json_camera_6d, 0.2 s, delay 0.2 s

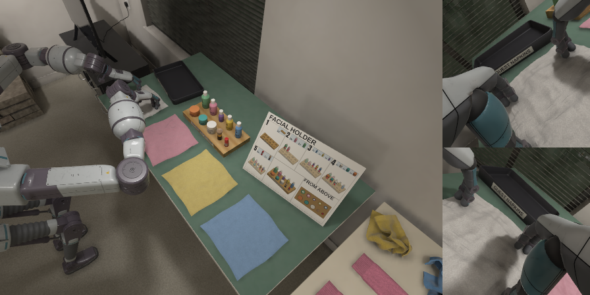R -406 -202 1447, 1 61 80, 66 -60 45, 84, tips 21 6 153, 30 110 155, 6 110 154. L -532 -322 1540, 2 60 80, -88 40 -28, 84, tips 21 -6 153, 30 -110 155, 6 -110 155. Base. Camera 1054, -1 -60 -80
{"right": {"position": [-0.406, -0.202, 1.447], "rotation": [-0.747, -0.523, 0.410, 0.665, -0.599, 0.446], "gripper": 0.084, "thumb": [0.021, 0.006, 0.153], "index": [0.030, 0.110, 0.155], "middle": [0.006, 0.110, 0.154]}, "left": {"position": [-0.532, -0.322, 1.540], "rotation": [0.483, 0.696, -0.531, -0.875, 0.396, -0.279], "gripper": 0.084, "thumb": [0.021, -0.006, 0.153], "index": [0.030, -0.110, 0.155], "middle": [0.006, -0.110, 0.155]}, "base": [0.000, 0.000, 0.000]}

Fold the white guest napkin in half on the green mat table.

{"right": {"position": [-0.406, -0.200, 1.450], "rotation": [-0.747, -0.524, 0.409, 0.665, -0.600, 0.446], "gripper": 0.084, "thumb": [0.022, 0.006, 0.153], "index": [0.030, 0.110, 0.155], "middle": [0.006, 0.111, 0.155]}, "left": {"position": [-0.532, -0.320, 1.543], "rotation": [0.484, 0.696, -0.531, -0.875, 0.396, -0.278], "gripper": 0.084, "thumb": [0.022, -0.006, 0.154], "index": [0.030, -0.111, 0.155], "middle": [0.006, -0.110, 0.155]}, "base": [0.000, 0.000, 0.000]}
